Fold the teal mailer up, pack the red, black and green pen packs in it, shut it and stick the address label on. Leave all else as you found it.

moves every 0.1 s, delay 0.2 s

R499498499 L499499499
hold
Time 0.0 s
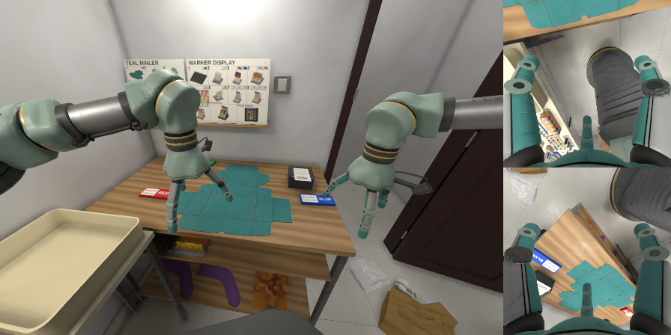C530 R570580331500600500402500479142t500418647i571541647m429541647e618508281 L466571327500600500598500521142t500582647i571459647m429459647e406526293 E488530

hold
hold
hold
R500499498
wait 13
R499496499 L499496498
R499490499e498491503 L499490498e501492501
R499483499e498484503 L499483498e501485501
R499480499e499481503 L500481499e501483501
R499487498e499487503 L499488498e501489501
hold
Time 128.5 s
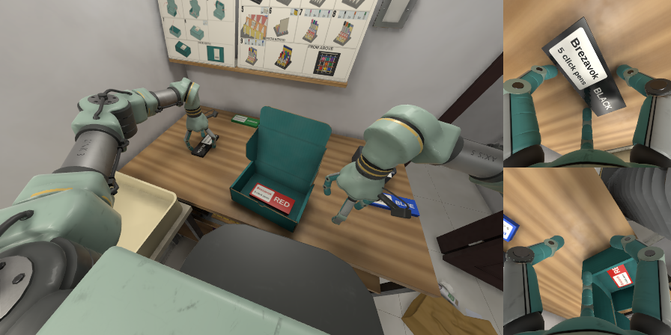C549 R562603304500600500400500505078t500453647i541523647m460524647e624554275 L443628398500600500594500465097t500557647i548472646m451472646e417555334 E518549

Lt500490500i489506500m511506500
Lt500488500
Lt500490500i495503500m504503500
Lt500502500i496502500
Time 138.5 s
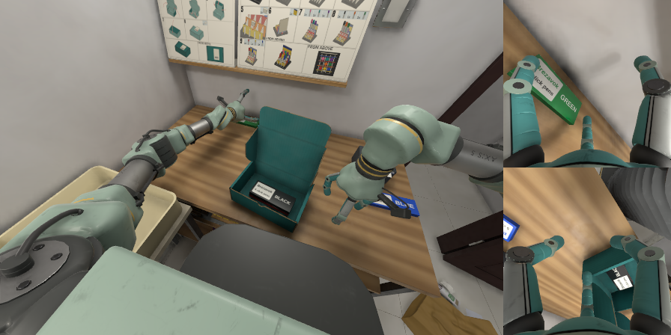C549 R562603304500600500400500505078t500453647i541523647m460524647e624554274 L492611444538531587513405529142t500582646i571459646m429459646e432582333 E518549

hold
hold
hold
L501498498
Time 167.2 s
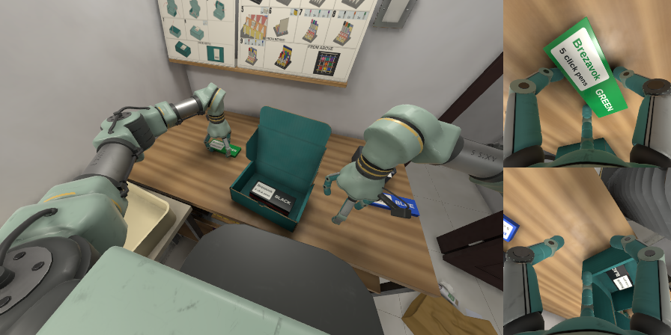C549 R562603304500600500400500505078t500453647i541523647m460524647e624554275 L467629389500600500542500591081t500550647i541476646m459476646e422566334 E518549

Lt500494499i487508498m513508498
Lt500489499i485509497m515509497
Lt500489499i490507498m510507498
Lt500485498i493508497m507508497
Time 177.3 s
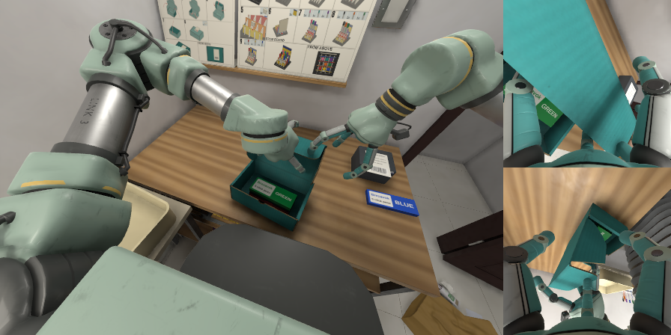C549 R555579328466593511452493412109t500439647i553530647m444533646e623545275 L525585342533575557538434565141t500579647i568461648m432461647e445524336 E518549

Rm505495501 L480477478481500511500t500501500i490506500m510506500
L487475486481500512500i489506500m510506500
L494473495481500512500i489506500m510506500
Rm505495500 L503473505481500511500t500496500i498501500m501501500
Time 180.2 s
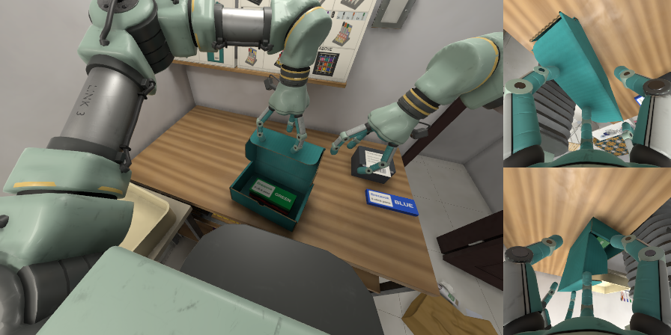C549 R568581331465593509453491412080t500451647i542524647m459524647e627545270 L522575342497600496551505586091t500553647i546473646m455473647e454515333 E518549

R478549532497498504500t500504499i494497499m506497499 L489515484493500504500m499502500
R475548529497498503500t500503500i499499500m501500500 L490515483493500504500m499502500
R471547524498499502500t500504500i495497499m505497499 L490516484493500504500
R464545517499499501500t500501500i501501500m499501500 L491517485494500504500
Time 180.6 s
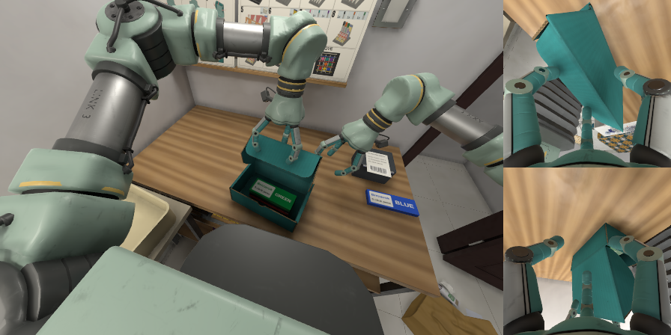C549 R562600343460591503457483412073t500454646i538522646m462522646e620555279 L518581335492599486550516585090t500553647i546473646m454473647e453518334 E518549

R459543510500500501500i501501500 L491518486495500504500
R457535503t500499500 L490520484501500500500i500501501
R461525497 L489523482507500496500m500502500
R474512495m499500500 L489524482513500492500i498502500m501502500
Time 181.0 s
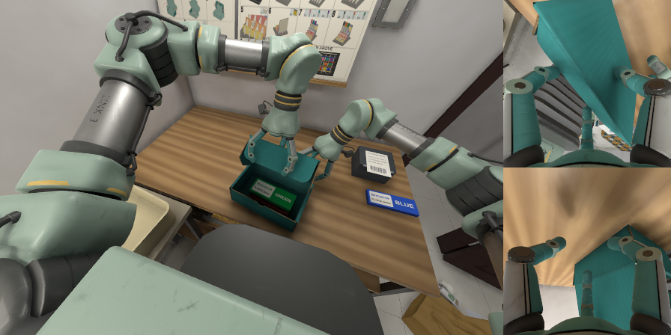C549 R548617349458591500458481411071t500456646i537522646m463522646e609565287 L515587330487597479549525584092t500555647i546473646m453473646e453522335 E518549

R488504496 L489525483517500490500t500493500i493505500m507505500
L491526485518499490500t500492500i492506499m508505500
L492527486517499490500
L493525488513500492500
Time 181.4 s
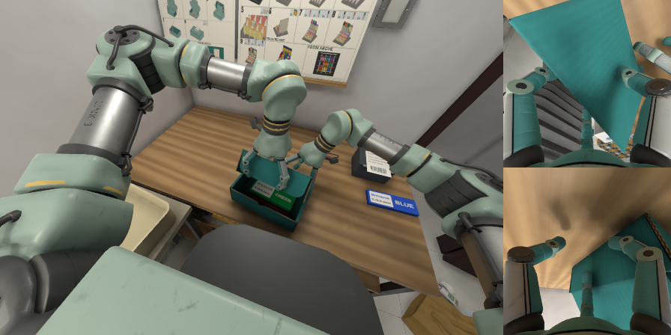C549 R540622348458591501458481411072t500456646i538522646m462522646e605571290 L512596325498600497551504586090t500555646i544473647m455473647e446526337 E518549

R500499500 L493523488508500495500
L493519488498500501500i499503500
R503497499 L494515489488500507500t500499501i501501500m499501500
R517487498 L496513492482500511500t500499500i502501500m498501500
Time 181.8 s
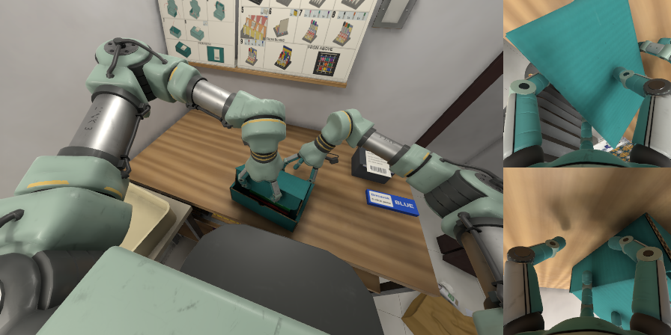C549 R540622348458591501458481411072t500456646i538522646m462522646e605571290 L510604321507599513550485585081t500552646i539475646m460475647e442531338 E518549

R532475496 L498512495481500511500t500499500i503501500m497500500
R541467491 L499510498486500508500i503502500m497502500
R542466485 L499504499t500495501
R538465477 L495487501t500498501i503499500m497500500
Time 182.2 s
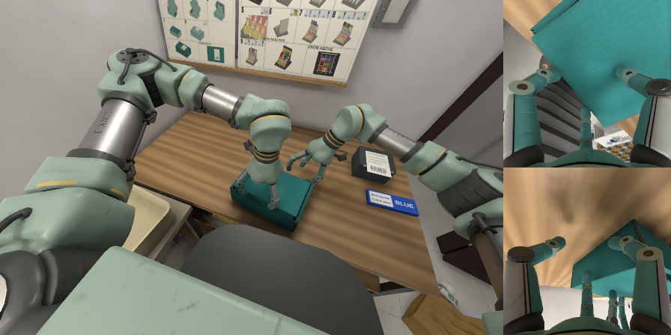C549 R547617348458591501458481411072t500456646i538522646m462522646e608568288 L509608318497600494550507586088t500555646i542474647m457473647e444535339 E518549

R534464470 L490471502
R531465465 L488461505
R528468467 L489461505
R518478478 L492473503
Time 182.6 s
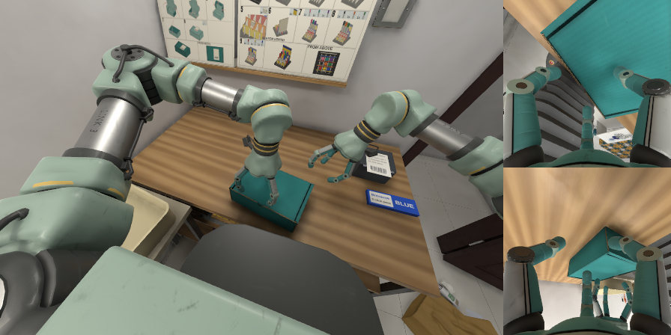C549 R561604339458591501457481411072t500456646i538522646m462522646e620560279 L506603319494599490550511586088t500553647i545474647m455474647e442533338 E518549

R508490490 L496487501
hold
hold
hold
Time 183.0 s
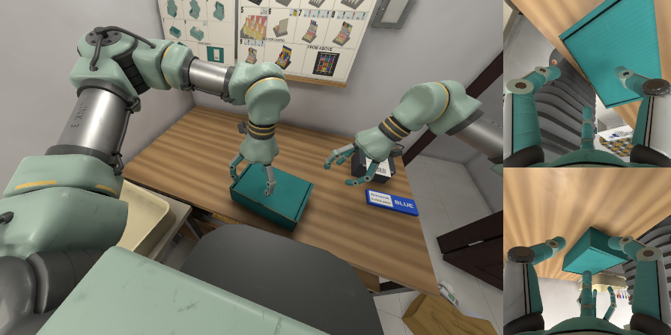C549 R568597332458591501458481411072t500456646i538522646m462522646e627555271 L504594320494599490550512586089t500553647i545474647m454474647e438527336 E518549

hold
hold
hold
R498498499 L499499498
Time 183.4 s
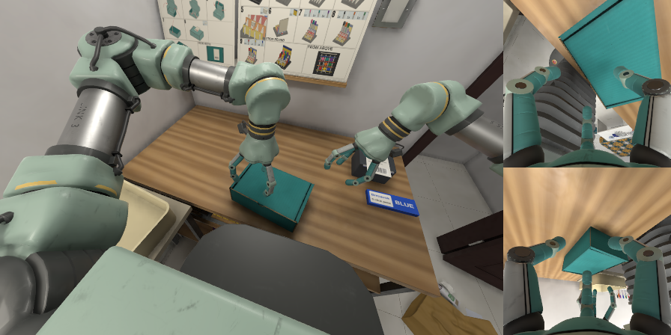C549 R568597332458591501458481411072t500456646i538522646m462522646e627555271 L504594320494599490550512586089t500553647i545474647m454474647e438527336 E518549

hold
hold
hold
R510502500503507498500t500505496i496498495m504498495 L500499517501499493500t500496500i496502500m503502500
R520506502506514496500t500509492i489494486m511494486 L501500534502499485500i496503500m504502500
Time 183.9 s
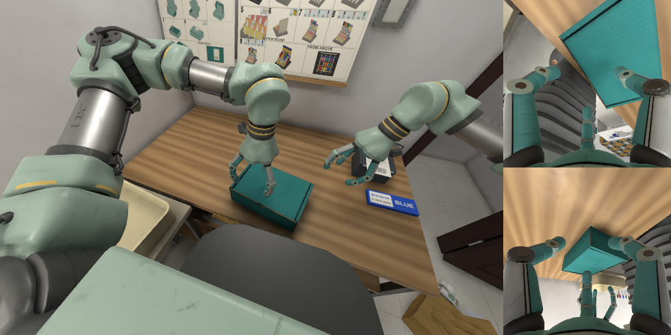C549 R568597332458591501458481411072t500456646i538522646m462522646e627555271 L504594320494599490550512586089t500553647i545474647m454474647e438527336 E518549

R528508503509519494500t500512487i490494487 L502502546503499479500t500496500i496503500
R528507504509520493500t500509495i498499500m502499500 L502502548504499478500t500495500i496503500m504502500
R528508503509520493500t500504498i497498501m503498501 L501502548505499479500t500495500i496502500m504502500
R528508503509520494500t500498501i499499498m501499498 L502502548505499479500t500496499i495503499m505503499
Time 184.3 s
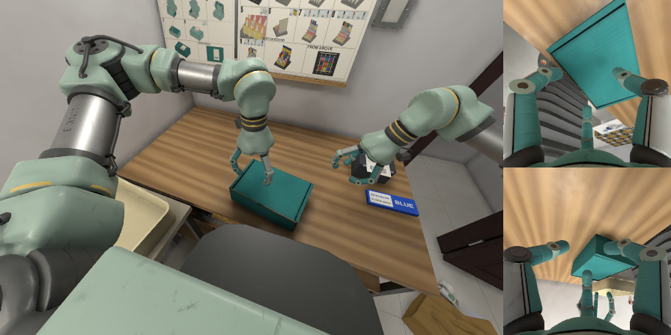C549 R574599333463592512445488417052t500464639i529517636m472517636e630557266 L505595330509599492550502586082t500549647i542476647m457475647e429531335 E518549

R528508503509519494500t500498498i498499495m502499495 L502502547504499479500i498501500m503501500
R528508504509519494500t500501496i500500496m500500496 L502502545504499480500
R527508504509519494500i499499500m501500500 L501501530503499486500
R527508504510520494500t500501498i500500499m500500499 L500500513
